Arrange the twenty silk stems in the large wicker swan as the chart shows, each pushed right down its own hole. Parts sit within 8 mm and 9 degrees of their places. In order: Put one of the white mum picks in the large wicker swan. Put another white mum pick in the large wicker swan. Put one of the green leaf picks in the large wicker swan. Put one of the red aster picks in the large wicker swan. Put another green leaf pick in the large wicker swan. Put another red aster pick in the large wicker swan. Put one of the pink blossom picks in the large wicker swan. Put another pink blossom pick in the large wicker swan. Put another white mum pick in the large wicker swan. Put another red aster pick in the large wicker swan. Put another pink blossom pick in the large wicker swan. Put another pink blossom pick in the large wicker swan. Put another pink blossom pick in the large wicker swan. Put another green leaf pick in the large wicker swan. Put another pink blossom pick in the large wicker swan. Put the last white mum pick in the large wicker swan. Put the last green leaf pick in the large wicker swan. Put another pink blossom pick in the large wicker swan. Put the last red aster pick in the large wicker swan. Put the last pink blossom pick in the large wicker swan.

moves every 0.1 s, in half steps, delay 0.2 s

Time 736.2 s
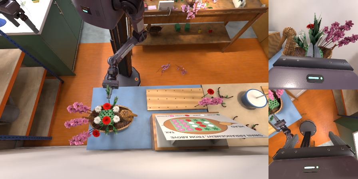C567 R370610375500600500408499539110e350539449 L455698314493492401400497507002e510671430

hold
hold
hold
L504500499
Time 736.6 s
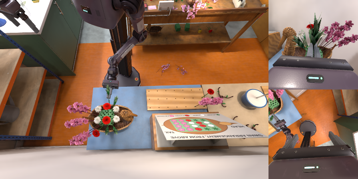C567 R370609376500600500408500539110e350539449 L455698314493492401400497507002e511671430

hold
hold
hold
L502496477499502502500
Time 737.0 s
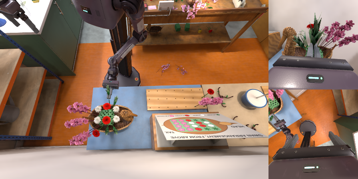C567 R370609375500600500408499539110e350539449 L455698314493492401400497507002e511671429

L501494456
L499494453
L500498464502500501500
L502502477
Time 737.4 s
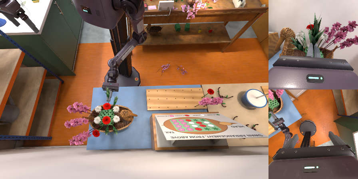C567 R370609376500600500408500539110e350539449 L455697308492491401400496508002e510672426

L501508485
L498520487
L497528484
L500534483
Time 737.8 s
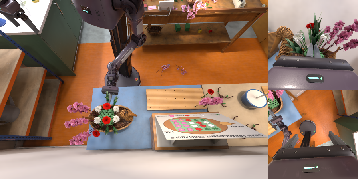C567 R370609375499600500408499539110e350539449 L455699302492492401400496508002e508673422

L501532479
L502518488
hold
hold
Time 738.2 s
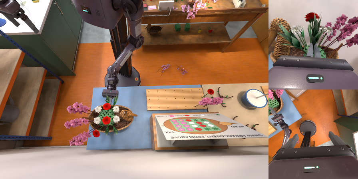C567 R369609375500600500408500539110e350539449 L454706299492492401400496508002e504674418

L504498501498500499514
L504498501498500499512
hold
hold
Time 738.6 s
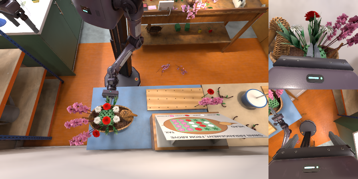C567 R370609376500600500408500539110e350539449 L454706298492492401400496508002e504674418

hold
hold
hold
hold
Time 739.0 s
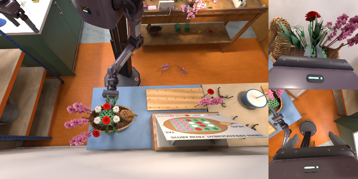C567 R370609375500600500408499539110e350539449 L454706298492492401400496508014e504674417

hold
hold
L501498503
hold
L501498503
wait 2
L502500530
L506502557
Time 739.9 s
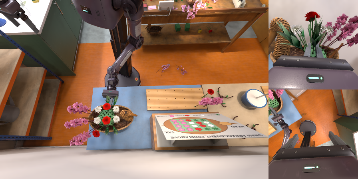C567 R370609375500600500408499539110e350539449 L454706298492492401400496508014e504674418

L514504562500498500500
L525502551502498501509
L549502542502498501500e541488527
L575502534502498501500
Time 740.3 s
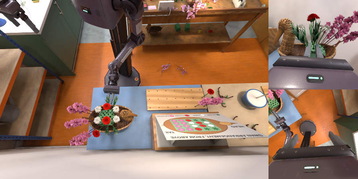C567 R370609376500600500408499539110e350539449 L456707309493493401400496507014e506673424

L595502524504496501500
L606502518504494501500
L607502514504494499500
L607502509504494499500
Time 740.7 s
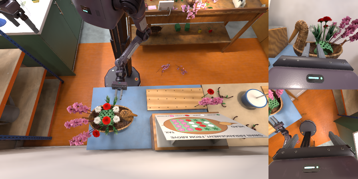C567 R370609375500600500408500539110e350539449 L473707316495495400400495505023e517669431

L606502505506494502500
L607502503506492502500
L609504502506492500500
L609504502508490501500
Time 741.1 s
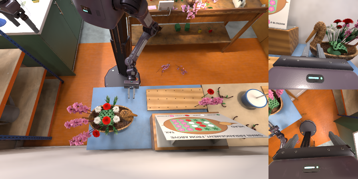C567 R370609376500600500408499539110e350539449 L496708317500500400400495500023e529663436

L608504501508490501500
L608506499509488499500e536474500
L608508499511488499500
L609508497510486501500
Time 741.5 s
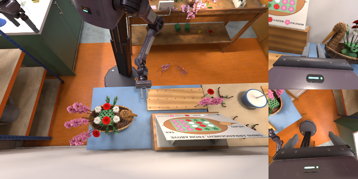C567 R370609375499600500408499539110e350539449 L520709317507506400400495493023e538657439

L609508497510486501500
L608508499511486499500
L608506499511486499500
L606508499511484499500
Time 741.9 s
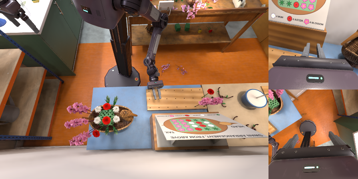C567 R370609375499600500408499539110e350539449 L544711316516513402402495483023e544651439

L607508497511482499500e522486484
L608508499513482500500
L608508499513482500500
L609508502512482502500
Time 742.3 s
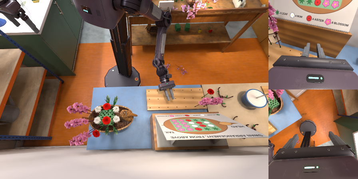C567 R370609375499600500408499539110e350539449 L568713315528521406404497471023e549648437

L608508501512480502500
L608508501515480501500
L601506501515480499500
L592504502513482498500e516494467
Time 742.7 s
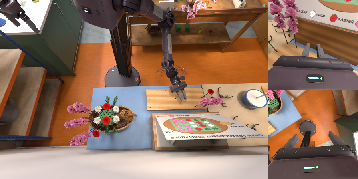C567 R370609375499600500408499539110e350539449 L593716315540531414410500457023e553646433

L573504504509484499500e512494470
L548502502507488498500
L523500502
hold
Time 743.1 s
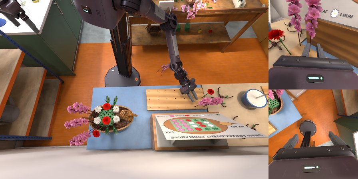C567 R370609375499600500408499539110e350539449 L611717315551537422416504447023e556645426

hold
hold
hold
hold
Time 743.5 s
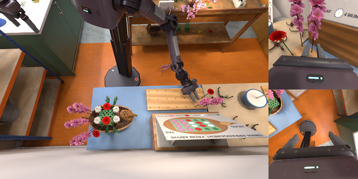C567 R370609375499600500408499539110e350539449 L613717315552538424416506445023e556645425

L499498504
hold
L497496503
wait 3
L514506484
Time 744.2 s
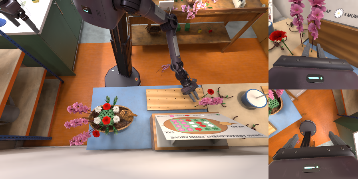C567 R370609375499600500408499539110e350539449 L613717315552538424416506445023e556645425

L527514465
L528516461
L522514467
L512508483
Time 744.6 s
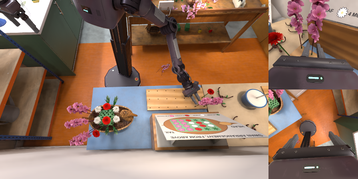C567 R370609375499600500408499539110e350539449 L617720310552538423416505446023e555647419

hold
hold
L498496506500498500476
hold
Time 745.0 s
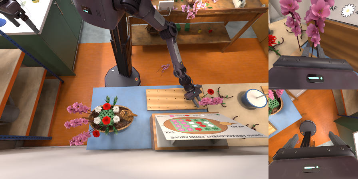C567 R370609375499600500408499539110e350539449 L619721306552538424416506446023e554649413

L500498500500500500500
hold
hold
hold
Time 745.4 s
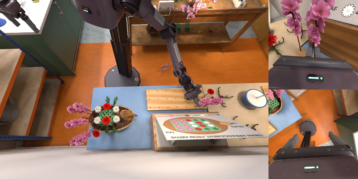C567 R370609375499600500408499539110e350539449 L619721306553538424417506445003e554649413

L497494503
L497482503
L497464503
L497446503
L497444503
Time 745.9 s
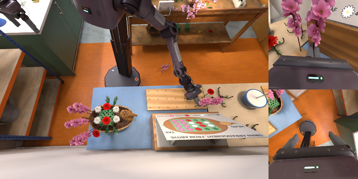C567 R371609375499600500408499539110e350539449 L619720306553538424417506445002e555649414

L499464504
L500486500
L502498501
hold
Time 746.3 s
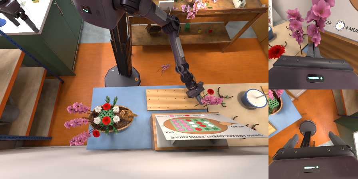C567 R370609376499600500408499539110e350539449 L619711306553538424417506445002e558644419

hold
hold
L498494506
L498494506
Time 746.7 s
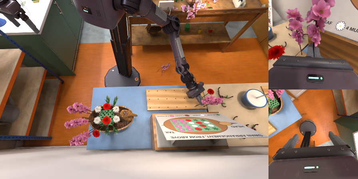C567 R370609375499600500408499539110e350539449 L619711306553538424417506445002e558644419

hold
hold
hold
L468494506496504499500
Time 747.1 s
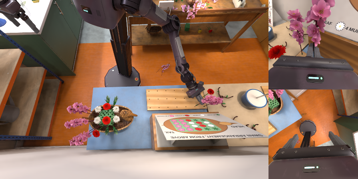C567 R370609375499600500408499539110e350539449 L619711306553538424417506445002e558643419

L435490509492508497500e497498528
L410488515491510495500
L393484516491514495500
L388486518491516495500
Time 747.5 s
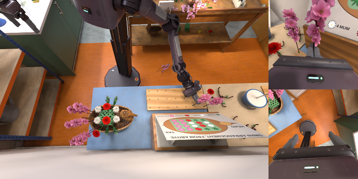C567 R370609375499600500408499539110e350539449 L610710307550535421415505448002e558643423

L388486518491516495500e490500535
L390488519493516495500
L390488519496518494500
L389488521496518492500
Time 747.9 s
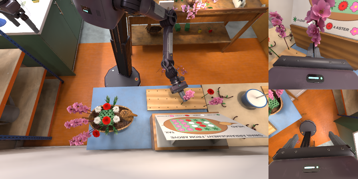C567 R370609375499600500408499539110e350539449 L585707311542528414409506458002e555643432

L387488520495518490500e490500518
L387490520496520488500e492504510
L386492518496520486500e489508507
L387494516497518484500
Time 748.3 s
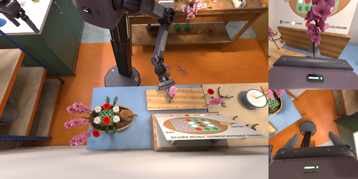C567 R370609375499600500408499539110e350539449 L561705315531524408405511470002e553643437

L388494512498518482500
L388496512498518480500
L385496513497518478500
L385496513496520475500
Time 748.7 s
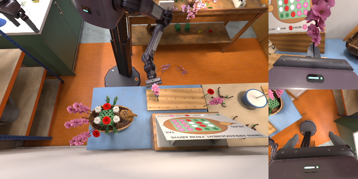C567 R370609375499600500408499539110e350539449 L536704318521519404404523484002e550646439

L385496513496522475500e484524486
L387496514498522476500e484524484
L387496514498522476500e481524483
L385496513498522476500
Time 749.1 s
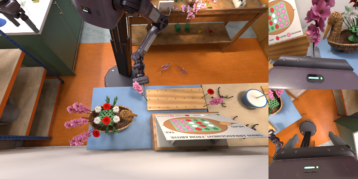C567 R370609375499600500408499539110e350539449 L511703320509514401408540497002e545652437

L386496511498522476500
L387496509500524477500
L387494508502524477500
L386496505503522478500
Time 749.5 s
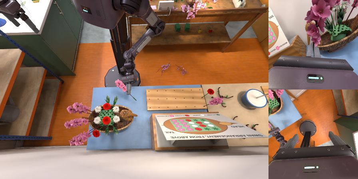C567 R370609375499600500408499539110e350539449 L485703323496513401418556511002e540657434

L386496501503522478500
L387496497503522478500
L388498493505520479500
L389498489505520479500
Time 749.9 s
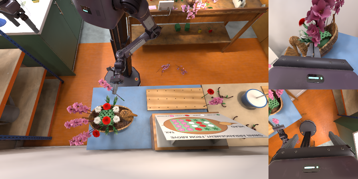C567 R370609375499600500408499539110e350539449 L460702323481517403432569525002e533663429

L389498485505520480500
L395500480507518481500
L404500477506516483500
L426500483505514487500
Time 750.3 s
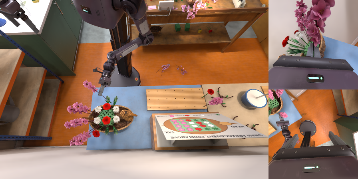C567 R370609375499600500408499539110e350539449 L435702319471524407448578536002e522670421

L451498487503510491500
L476498496
L496498501501502498500
hold
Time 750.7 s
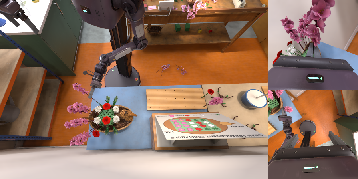C567 R369610375500600500408500539110e350539449 L420702315466530411460581543002e511673414

hold
hold
hold
L503500499
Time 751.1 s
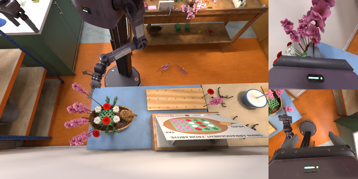C567 R370609376499600500408499539110e350539449 L420702316465530411460581543002e510673413

L505502498
L505502498
hold
hold
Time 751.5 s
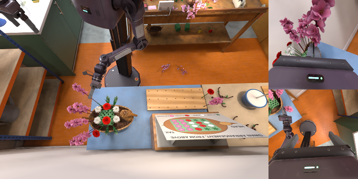C567 R370609375500600500408500539110e350539449 L421702315465530411460581543002e511673413

L491502484
L480508466501498503500
L481510462
L490510469500500500500
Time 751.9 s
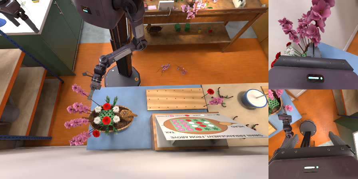C567 R370609376499600500408499539110e350539449 L419703312466530411460581543002e509673412

L501510479
L511510487
L521514488
L527520484
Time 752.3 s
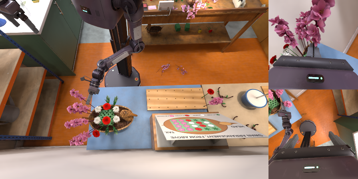C567 R369610375500600500408500539110e350539449 L417706306466530411459581543002e505674407

L527522482
L525518483
L516510491
L507502498
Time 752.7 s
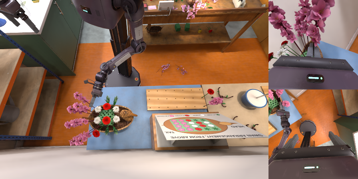C567 R370609376500600500408500539110e350539449 L422710302466530411459581543002e507674406

hold
hold
L502498501500500500514
L502498501500500500513
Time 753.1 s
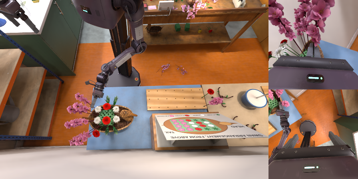C567 R370609376500600500408500539110e350539449 L423711301466530411459581543002e508673405

hold
hold
hold
hold
hold
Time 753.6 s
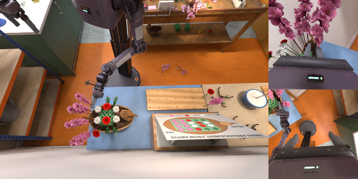C567 R370609375500600500408499539110e350539449 L424711301466530411459581543015e508673405

hold
hold
hold
L501498503
hold
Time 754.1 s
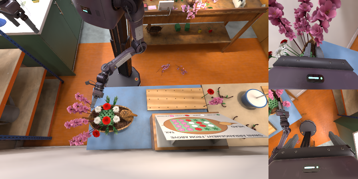C567 R370609375500600500408499539110e350539449 L424711301466530411459581543015e508673405

hold
L511488529
L523480555
L543478566499496504500e548492538
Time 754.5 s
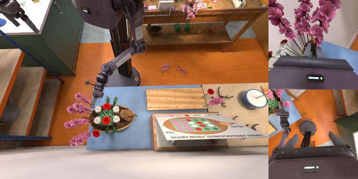C567 R370609375500600500408499539110e350539449 L424711302466530411459581543015e508673405

L559478561497494508509
L578480550495490513500
L595484537493486519500
L607488528492482523500
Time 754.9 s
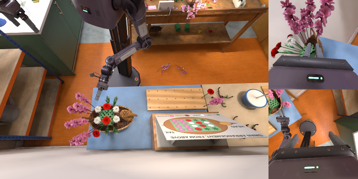C567 R370609376500600500408500539110e350539450 L434706315467528410455579541015e519672414

L610490523492482523500
L610492519492482523500
L611494515494480523500
L612496513494478523500
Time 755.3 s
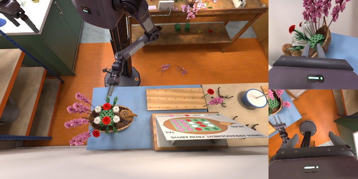C567 R370609375500600500408499539110e350539449 L457704321475519405438572530024e532665424

L612498511494478523500
L613502510496478524500
L611504511497478522500
L612504511498478523500
